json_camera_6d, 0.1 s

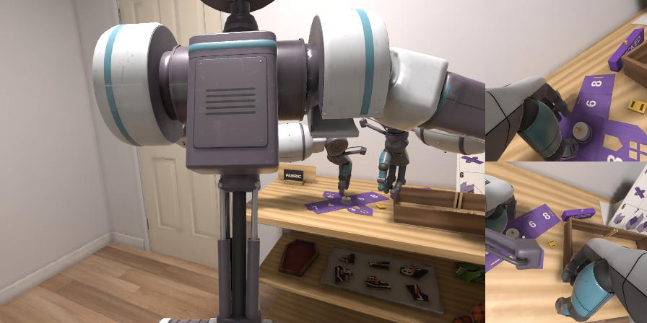R 483 87 960, -29 96 -1, 76 24 60, 34, tips 21 31 153, 30 85 154, 6 85 154. L 415 107 1176, 4 97 25, -46 24 -86, 46, tips 22 -25 153, 30 -91 154, 6 -92 155. Base. Camera 473, -4 -97 -24
{"right": {"position": [0.483, 0.087, 0.960], "rotation": [-0.581, -0.167, 0.796, 0.760, 0.237, 0.605], "gripper": 0.034, "thumb": [0.021, 0.031, 0.153], "index": [0.030, 0.085, 0.154], "middle": [0.006, 0.085, 0.154]}, "left": {"position": [0.415, 0.107, 1.176], "rotation": [0.887, 0.080, -0.454, -0.460, 0.239, -0.855], "gripper": 0.046, "thumb": [0.022, -0.025, 0.153], "index": [0.030, -0.091, 0.154], "middle": [0.006, -0.092, 0.155]}, "base": [0.000, 0.000, 0.000]}

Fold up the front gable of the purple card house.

{"right": {"position": [0.456, 0.116, 0.975], "rotation": [-0.574, -0.177, 0.799, 0.762, 0.241, 0.601], "gripper": 0.034, "thumb": [0.021, 0.030, 0.153], "index": [0.030, 0.086, 0.154], "middle": [0.006, 0.085, 0.154]}, "left": {"position": [0.390, 0.109, 1.188], "rotation": [0.810, 0.122, -0.574, -0.586, 0.226, -0.778], "gripper": 0.042, "thumb": [0.022, -0.026, 0.153], "index": [0.030, -0.090, 0.154], "middle": [0.006, -0.090, 0.155]}, "base": [0.000, 0.000, 0.000]}
